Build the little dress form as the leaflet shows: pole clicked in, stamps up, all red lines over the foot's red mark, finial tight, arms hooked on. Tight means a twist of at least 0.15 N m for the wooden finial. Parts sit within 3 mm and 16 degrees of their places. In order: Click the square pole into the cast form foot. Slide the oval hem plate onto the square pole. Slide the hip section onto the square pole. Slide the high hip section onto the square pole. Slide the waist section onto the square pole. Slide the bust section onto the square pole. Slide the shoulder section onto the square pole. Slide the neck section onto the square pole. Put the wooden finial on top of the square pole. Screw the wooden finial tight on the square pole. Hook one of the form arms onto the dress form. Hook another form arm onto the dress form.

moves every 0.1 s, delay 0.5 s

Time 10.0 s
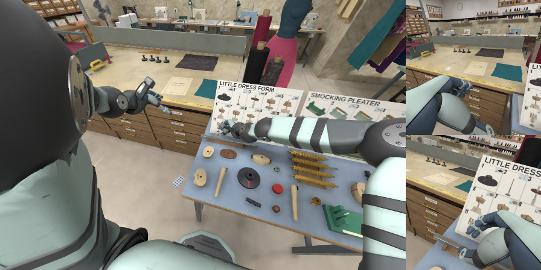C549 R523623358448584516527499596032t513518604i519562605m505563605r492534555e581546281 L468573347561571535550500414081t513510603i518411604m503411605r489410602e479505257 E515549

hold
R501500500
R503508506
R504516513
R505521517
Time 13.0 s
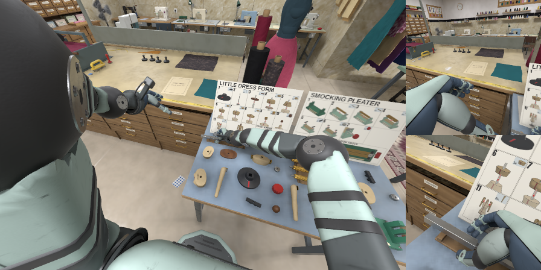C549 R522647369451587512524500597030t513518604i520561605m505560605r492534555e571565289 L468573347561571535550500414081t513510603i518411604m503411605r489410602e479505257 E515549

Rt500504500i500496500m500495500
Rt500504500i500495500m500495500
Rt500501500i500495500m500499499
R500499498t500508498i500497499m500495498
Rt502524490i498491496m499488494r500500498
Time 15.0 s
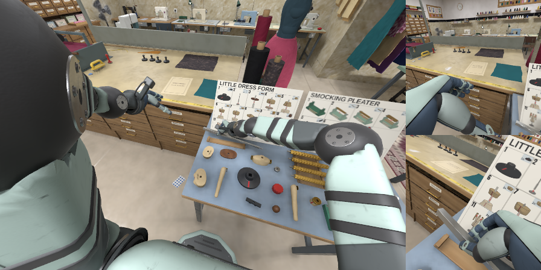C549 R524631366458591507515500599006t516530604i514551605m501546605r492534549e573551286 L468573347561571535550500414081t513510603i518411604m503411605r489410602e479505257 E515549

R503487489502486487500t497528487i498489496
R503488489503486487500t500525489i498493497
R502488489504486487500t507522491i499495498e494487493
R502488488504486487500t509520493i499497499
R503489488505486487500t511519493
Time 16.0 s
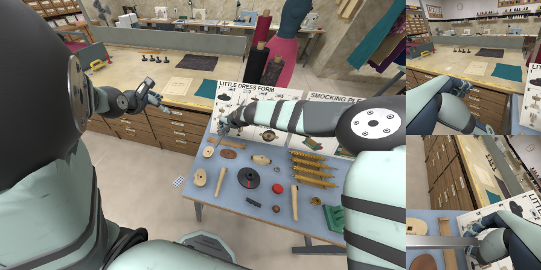C549 R528617355505600502464500593006t504530603i520545604m509551606r492536547e564531278 L468573347561571535550500414081t513510603i518411604m503411605r489410602e479505257 E515549

R503492489508487489500
R503492489509486490500t504523490i498491496m500487493
R503493489510486490500t502527488i498488495m503490495
R504493489510486491500t501529486i498486494m503489494
R503494489510486491500m500487493
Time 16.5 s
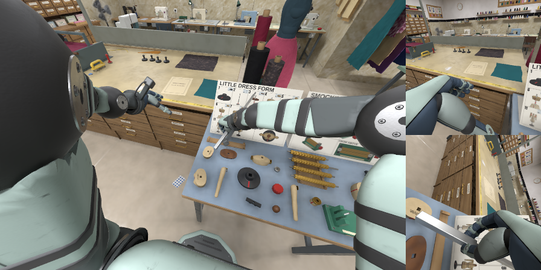C549 R531612350526594521439500580009t512528604i520549605m506549606r492536547e561522271 L468573347561571535550500414081t513510603i518411604m503411605r489410602e479505257 E515549

R504494489511486492500m499486492
R503496490512487493500t500527487i497488495
R504496491512487493500m504489494
R504497491512486493500
R504497491512486494500t500528487i497487495m503488494
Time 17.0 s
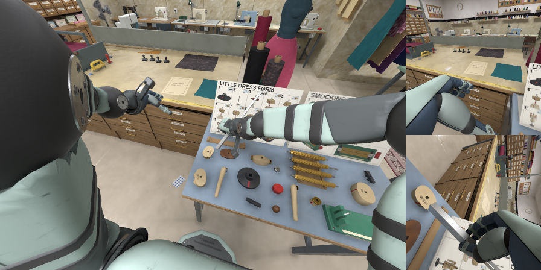C549 R532608346534583544421500562008t515528604i521550605m506548605r492536547e561517265 L468573347561571535550500414081t513510603i518411604m503411605r489410602e479505257 E515549

R503498492512486495500t500527488m500486493
R503499493512487496500e527511505
R503499494511489497500t500525489i497489495e526513506
R502499496509491498500t500524489i498491496m496486492
R501499498506494498500t500523490i498492497m496487493
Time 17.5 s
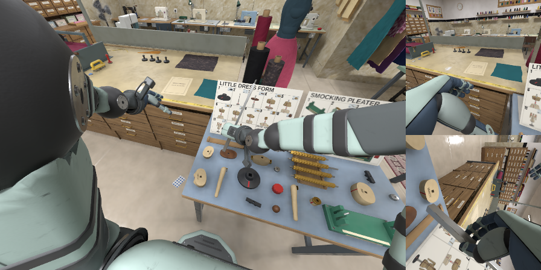C549 R534606343531569566410500543008t515528604i521550605m505548605r492536547e565516263 L468573347561571535550500414081t513510603i518411604m503411605r489410602e479505257 E515549

hold
R499499499t501523490
Rt501524490i498490496
hold
B498497500
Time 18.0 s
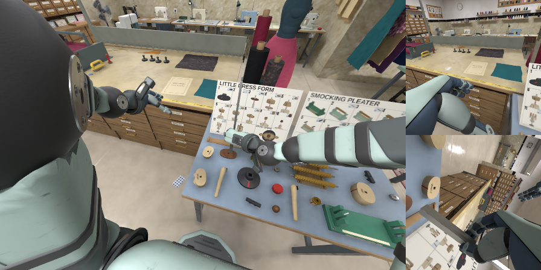C549 R535605340518551584402499521008t513528604i520549604m507549606r492536547e577521265 L468573347561571535550500414081t513510603i518411604m503411605r489410602e478505257 E515549

B491487500
B481474500
B473463501
B468457501
B467455500
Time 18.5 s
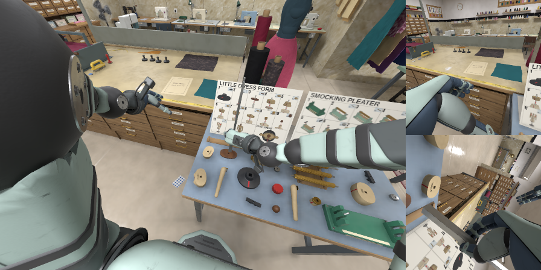C549 R535605340517550585402500520008t513528604i520549605m507549606r492536547e578521265 L468573347561571535550500414081t513510603i518411604m503411605r489410602e479505257 E515549

B470459500
B476467500
B486480500
hold
hold
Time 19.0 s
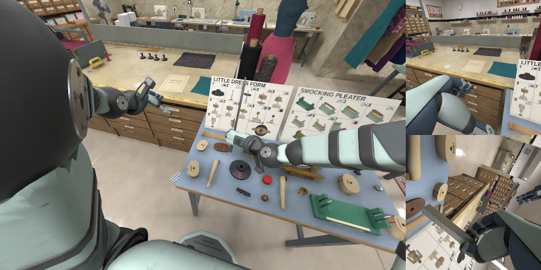C549 R535605340517550585402500520008t513528604i520549605m507549606r492536547e579521263 L469572346561571536550500413081t513510603i518411604m503411605r489410602e481505254 E515549

hold
hold
hold
Rm498486492
hold
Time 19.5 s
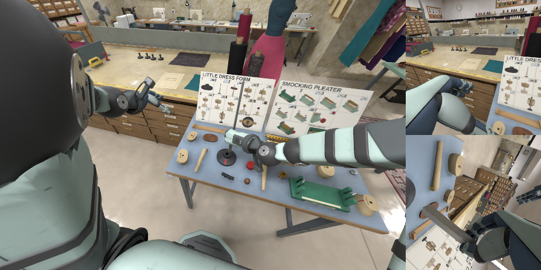C549 R534605341517550585402500520008t513528604i520549605m507549606r492536547e576521267 L468573348561571536550500414081t513510603i518411604m503411605r489410602e477505259 E515549

hold
Ri499492497m496486492
hold
hold
R500505497
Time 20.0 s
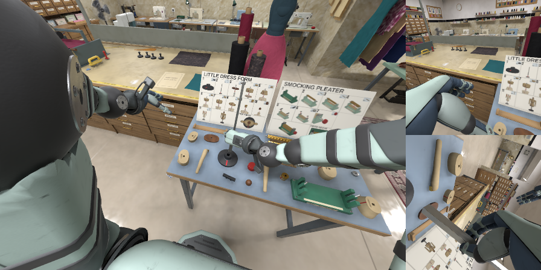C549 R534605341517550585402500520008t513528604i520549605m508549605r492536547e577521266 L468573347561571536550500414081t513510603i518411604m503411605r489410602e478505257 E515549

R501513498t502524490i498493498
R501520498
R500523499
R500521498
R500516498t501523490i499493497
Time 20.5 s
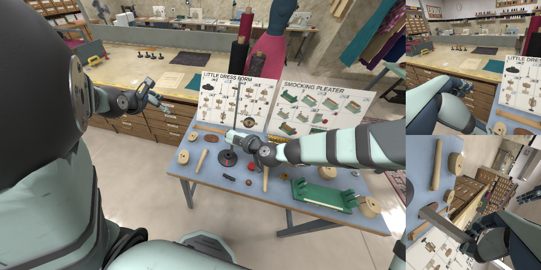C549 R535605340517550585402500520008t513528604i521548604m509549605r492536547e577521266 L468573347561571535550500414081t513510603i518411604m503411605r489410602e479505257 E515549

R500509498
hold
hold
hold
R500500500501501500500t502524490m496485492
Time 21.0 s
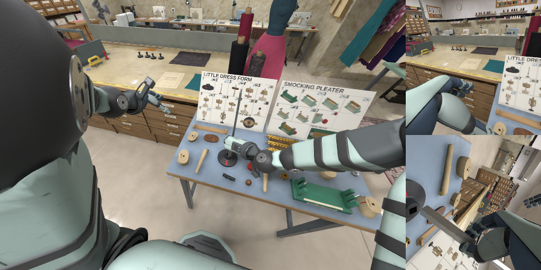C549 R535615340517550585402500520009t514528604i520549605m508549605r492536547e579528272 L468573347561571535550500414081t513510603i518411604m503411605r489410602e479505257 E515549

R500501500503501500500
R500502500504500499500
R500502500504500499500t501526489i498491497m499487493
R500502500504500500500
R499503500505500500500t500526488
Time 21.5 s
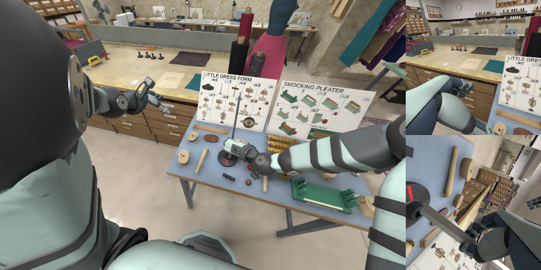C549 R535617340517550585402500520008t514528604i521549605m508549605r492536547e579531273 L468573347561571535550500414081t513510603i518411604m503411605r489410602e479505257 E515549

R500504501506501500500i498490496
R500504501506501499500
R500503500505500499500t499525489
R500503500504500500500
R500502500503500500500
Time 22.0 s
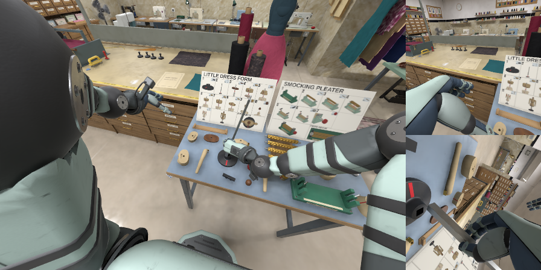C549 R535618341518545587402499521008t516528604i521550605m506548605r492536547e580534276 L468573347561571535550500414081t513510603i518411604m503411605r489410602e479505257 E515549

R500501500503500500500
R500501500503500500500
hold
R500500499
R500500498501500500500
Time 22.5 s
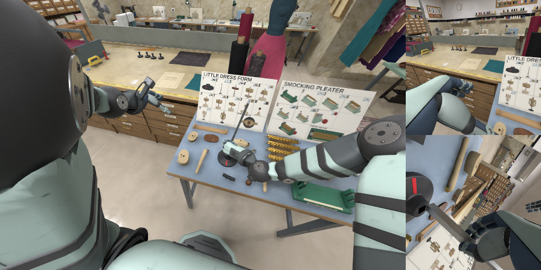C549 R535621342519537591402498521008t515528604i521550605m506548605r492536547e581542280 L468573347561571535550500414081t513510603i518411604m503411605r489410602e479505257 E515549

hold
hold
hold
R499499499
R499498499
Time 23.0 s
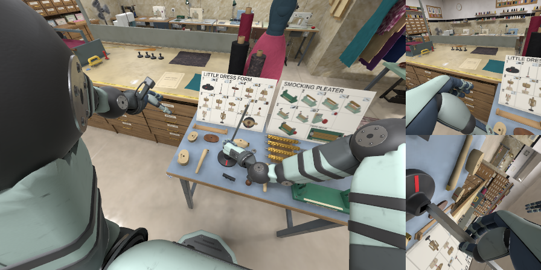C549 R535621342519534592402497521008t515528604i521550605m506548605r492536547e582544280 L468573347561571535550500414081t513510603i518411604m503411605r489410602e479505257 E515549

R500498498500500499500t498525489
R502499498500499498500
R502499497500499497500
R502499497501499497500
R502499497501499497500
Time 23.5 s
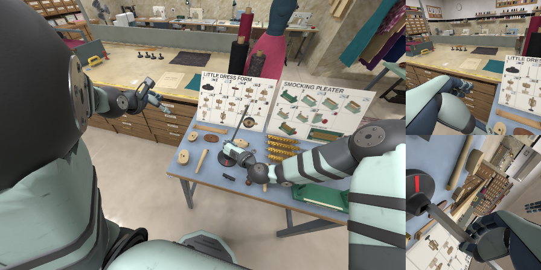C549 R535621342519533593402497521008t515528604i521550605m506548605r492536547e582545281 L468573347561571535550500414081t513510603i518411604m503411605r489410602e479505257 E515549

R502500497500499498500
R501501498500499499500
R501502499
R500503499
R500504499
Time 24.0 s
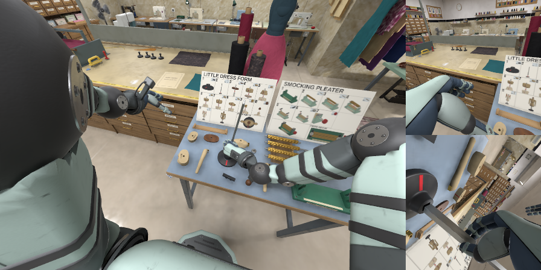C549 R536621341519532593402501520008t514528604i521550605m506549605r492536547e582543280 L468573347561571535550500414081t513510603i518411604m503411605r489410602e479505257 E515549

R500499499
hold
hold
hold
Rt501525488
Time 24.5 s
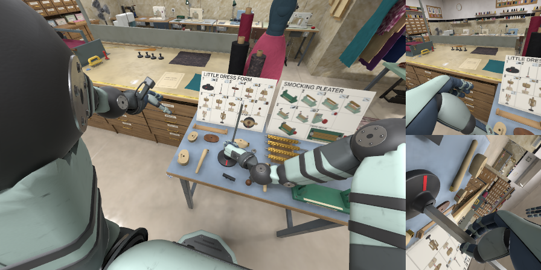C549 R536621341518531593402502519008t513528604i521549605m506549605r492536547e582544281 L468573347561571535550500414081t513510603i518411604m503411605r489410602e479505257 E515549

hold
hold
hold
R500498498t502526488m498485493
R500497498
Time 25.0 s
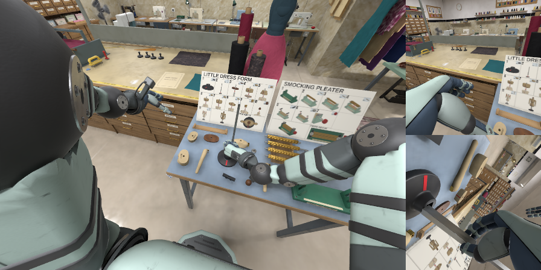C549 R536621341518532593402502519008t513528604i521549605m506549605r492536547e582543280 L468573347561571535550500414081t513510603i518411604m503411605r489410602e479505257 E515549

R500497499t502527487i497490496m500485492
R499498499t502528486i497488495m503487493
R498498499500501500500t502529486i498487495
R497499499t501528486i498487495m499485492
R497499499500501500500
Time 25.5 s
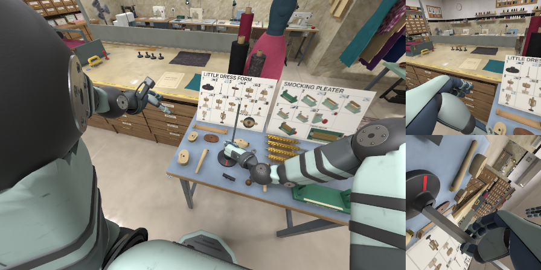C549 R536621341518532593402502519008t513529604i521550605m502549605r492536547e582543280 L468573347561571535550500414081t513510603i518411604m503411605r489410602e479505257 E515549

R497500498
R497500498500501500500
R497500499
R497499499500501500500t501529485i498486494
R498500499
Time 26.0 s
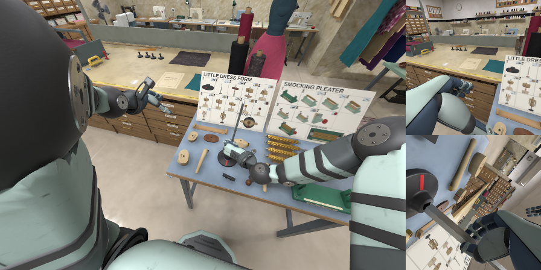C549 R535620341519532593402502520008t513529604i520550605m502549605r492536547e581542280 L468573347561571535550500414081t513510603i518411604m503411605r489410602e479505257 E515549

R499502498
R500503499
R500503499
R500503499
R500503498
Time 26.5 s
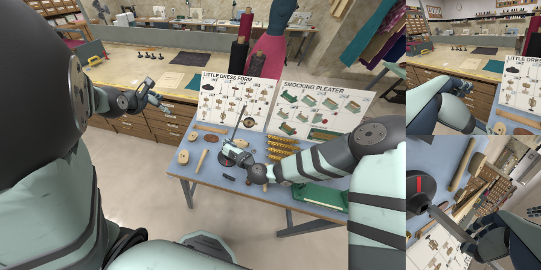C549 R534621341521532593402502521008t513529604i520550605m501548605r492536547e580542281 L468573347561571535550500414081t513510603i518411604m503411605r489410602e479505257 E515549

R500499499
Ri497486494m504485491
hold
hold
hold
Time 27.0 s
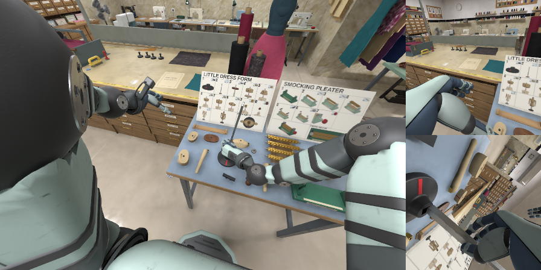C549 R534622341521531593402502521008t512529604i520550605m500548605r492536547e579544282 L468573347561571535550500414081t513510603i518411604m503411605r489410602e479505257 E515549

hold
Rt502530484i498484493m503483491
R500501499
R500502499t501530484
R500504498t501530485m500484491
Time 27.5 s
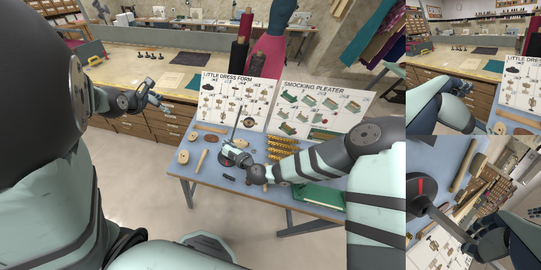C549 R534622341521532592402502521008t512529604i519550605m501549605r492536547e579543281 L468573347561571535550500414081t513510603i518411604m503411605r489410602e479505257 E515549

hold
R501503499t502529486i498485494m499485492
R501501499t502528487i499486495m496487494
Rt502527487i499488495m496488494
Rt502526488i498489495
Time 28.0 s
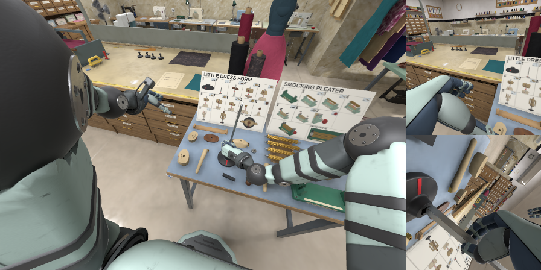C549 R534622341521531593402502521008t512529604i519550605m504549605r492536547e579544282 L468573347561571535550500414081t513510603i518411604m503411605r489410602e479505257 E515549

R502500499t502524489
R502499498i498489496
R501500498t503526488i499488495
R500501498t503527487i499487495m498486493
R500502499
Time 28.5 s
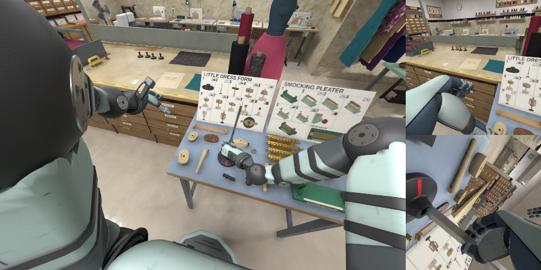C549 R534622341521532593402502521008t511528604i520550605m506549605r492536547e579544282 L468573347561571535550500414081t513510603i518411604m503411605r489410602e479505257 E515549

R500503499
Rt504526488i498488495
R500502498
R500501498
hold
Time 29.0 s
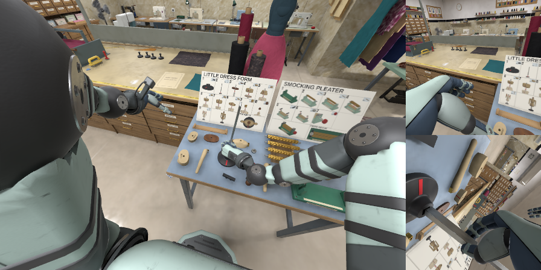C549 R534622341521532593402502521008t511528604i520549605m507549605r492536547e579544281 L468573347561571535550500414081t513510603i518411604m503411605r489410602e479505257 E515549

hold
R501502498
R501503498t505525489i498489496
hold
R499502498
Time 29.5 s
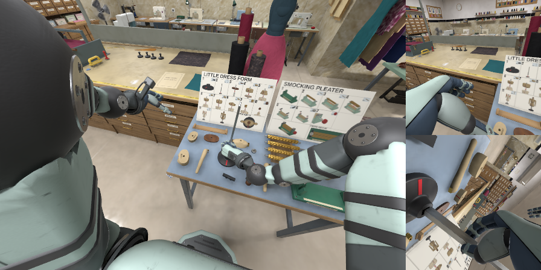C549 R534622341521531593402502521008t511528604i520549605m508549605r492536547e579544282 L468573347561571535550500414081t513510603i518411604m503411605r489410602e479505257 E515549

R498501498t505525489
R498502499m497487493
R499501500t506525489i498490496
R499500500
hold
R500499500
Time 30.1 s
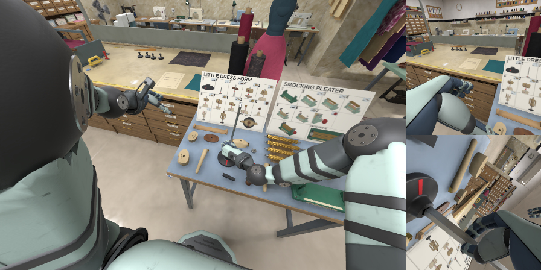C549 R534622341521531593402502521008t511528604i520549605m508549605r492536547e579544282 L468573347561571536550500414081t513510603i518411604m503411605r489410602e479505257 E515549

R501499500
R501500499
R500501499
R499502499
Rt506526489i498489496m498486493
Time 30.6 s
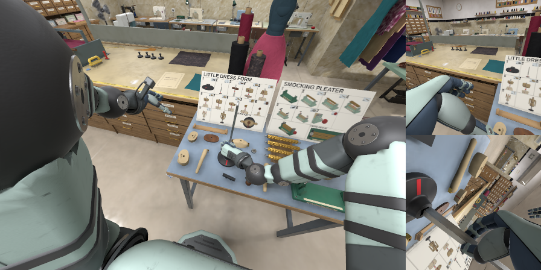C549 R533622341521532593402502521008t512528604i520549605m507549605r492536547e579544282 L468573347561571535550500414081t513510603i518411604m503411605r489410602e479505257 E515549

R500502499
hold
R502501500t507525489i498490496
R502501499
R502500498t507524490i499491497
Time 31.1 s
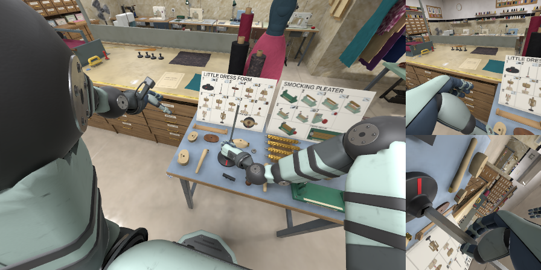C549 R533622342521531593402502521008t512528604i520549605m507549605r492536547e579544282 L468573347561571536550500414081t513510603i518411604m503411605r489410602e479505257 E515549

R502499497
R501500498i498492497
R500500498t506523490
R499499498m496488494
hold
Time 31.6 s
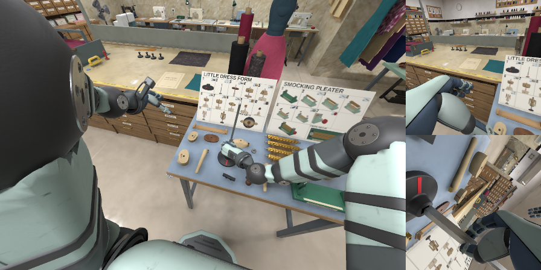C549 R534622342521531593402502521008t513528604i519549605m509548605r492536547e579544282 L468573347561571535550500414081t513510603i518411604m503411605r489410602e479505257 E515549

R499498498
R499498497t504525489i499489495
R499500498t501526488i499486494m498489494
R499502499t499526488
R500503499t499527487i498485494
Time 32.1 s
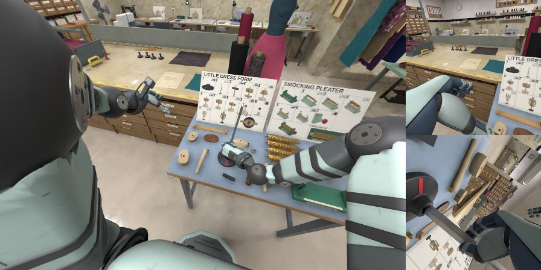C549 R534621341521532592402503521009t514528604i519550605m507548605r492536547e579543281 L468573347561571535550500414081t513510603i518411604m503411605r489410602e479505257 E515549

R500502499
R500503499t499528487m500490495
R499503499
R500503498t498527487
R500502499t498526488i497486495
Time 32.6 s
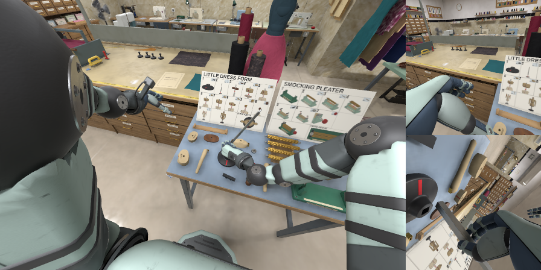C549 R534622341521532593402502521008t519529604i520551605m505546604r492536547e579543281 L468573347561571535550500414081t513510603i518411604m503411605r489410602e479505257 E515549

R500502499t497525488i497487495
R500503499t497524489m498490495
R500503498501500501500i497488495m498491495
R500503498t497523490
R501503499
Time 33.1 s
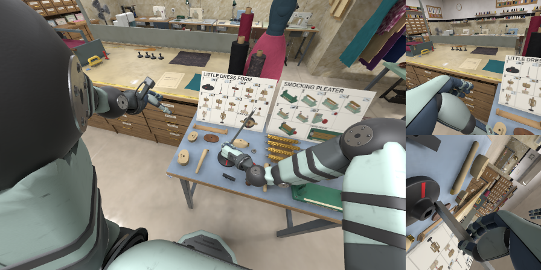C549 R534624341521532593402502521008t518529604i521551605m506547605r492536547e579545282 L468573347561571535550500414081t513510603i518411604m503411605r489410602e479505257 E515549

R500503499500500501500t498525488i498486494
R500503499t498526487i498485494m501490495
R500503498t498527487
R501503498500500500500t498527487
R501504499500500501500t497527487i497486495
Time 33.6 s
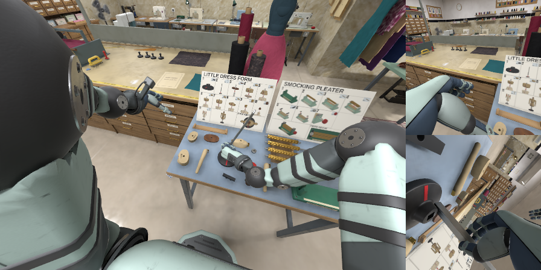C549 R534625341520531593402501521008t516529604i520551605m504547605r492536547e579548283 L468573347561571535550500414081t513510603i518411604m503411605r489410602e479505257 E515549

R501504499500500502500i497487495
R500504498500500502500t497526488m498490495
R500503498501500502500
hold
R501502499500500502500
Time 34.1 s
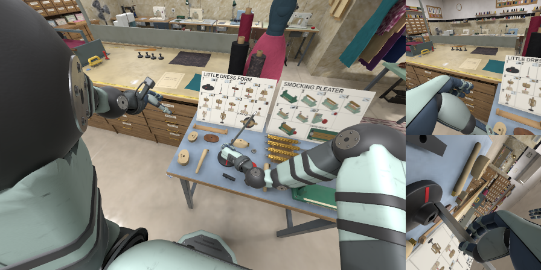C549 R534626341520531593402499521008t516528604i521551605m506547605r492536547e580551284 L468573347561571536550500414081t513510603i518411604m503411605r489410602e479505257 E515549

R500502499500500502500
R500499499500500499500
hold
hold
hold
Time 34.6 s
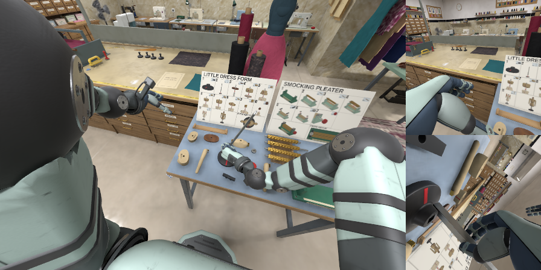C549 R534626341519530593402494521008t514528604i521551605m504547605r492536547e581554285 L468573347561571535550500414081t513510603i518411604m503411605r489410602e479505257 E515549

R500500498
R500502498
R500507499
R500509499
hold
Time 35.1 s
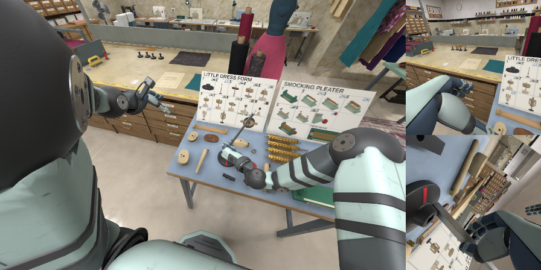C549 R534626341519530593402494521008t514528604i521551605m504548605r492536547e581553284 L468573347561571535550500414081t513510603i518411604m503411605r489410602e479505257 E515549

R500508498
R500508499t500527488i497486495
hold
hold
R500506498
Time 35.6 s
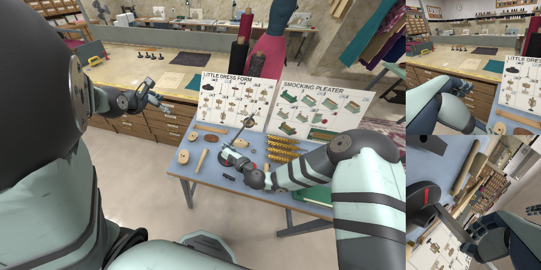C549 R534627341519529594403494522008t512528604i521551605m504548605r492536547e581555286 L468573347561571536550500414081t513510603i518411604m503411605r489410602e479505258 E515549

Rt504527487i498486494
hold
R500504498
R500501498
R500498498t505529487i498485494
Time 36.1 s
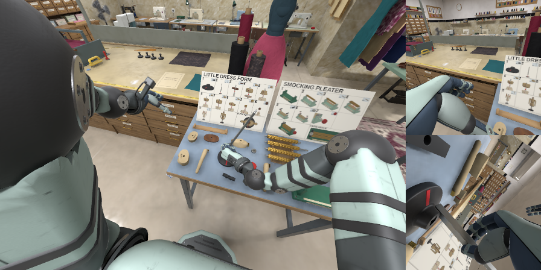C549 R534628342519529594403493522009t510528604i520551605m504548605r492536547e581556286 L469573347561571535550500414081t513510603i518411604m503411605r489410602e479505258 E515549

hold
Rt504529486i498484493m500488494
hold
hold
R501501499t503528487i496485494m500489495
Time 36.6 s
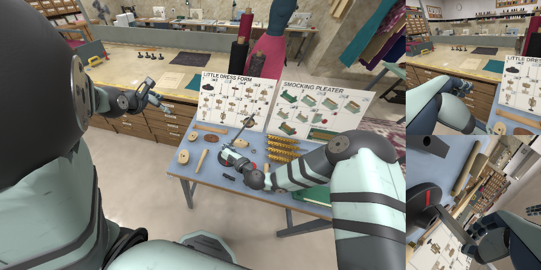C549 R533627341519530594403494521009t510528604i519551605m504548605r492536547e581555285 L469573347561571535550500414081t513510603i518411604m503411605r489410602e479505258 E515549

R501505500
R501508500
R500508499
R500509498
R500509499
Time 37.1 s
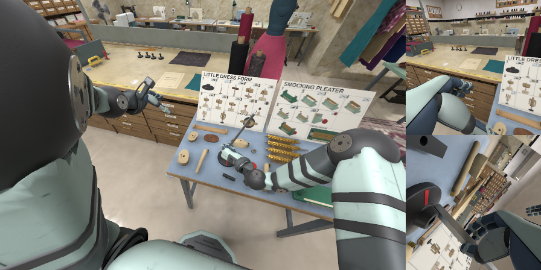C549 R533627341519530594402494521009t512528604i521551605m504548605r492536547e581554285 L468573347561571535550500414081t513510603i518411604m503411605r489410602e479505257 E515549

R500510499t506528487i499483493m501488494
Ri500485494m501486492
hold
hold
R499503498
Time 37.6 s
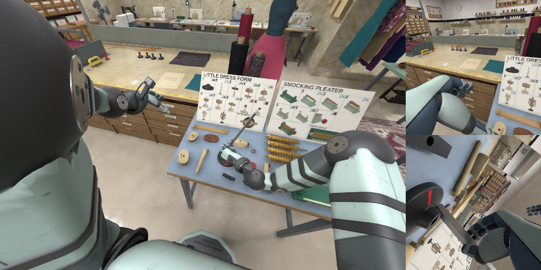C549 R534628342519529594403493522009t509528604i518551605m503548606r492536547e581557286 L468573347561571536550500414081t513510603i518411604m503411605r489410602e479505258 E515549

R499498498t506529487i498488495m497488494
R499498499
R500499499
hold
Rt503528488
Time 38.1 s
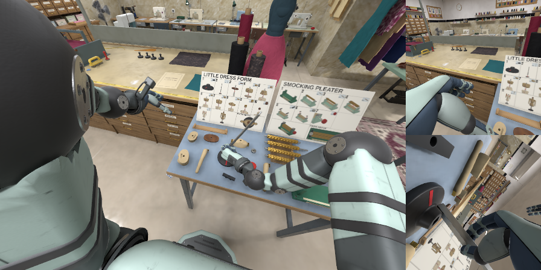C549 R534629342519529594403493522010t510526604i520550605m507547604r492536547e581557286 L469573347561571536550500414081t513510603i518411604m503411605r489410602e479505258 E515549

hold
R499502498
R499505498
R499508498
R500510498
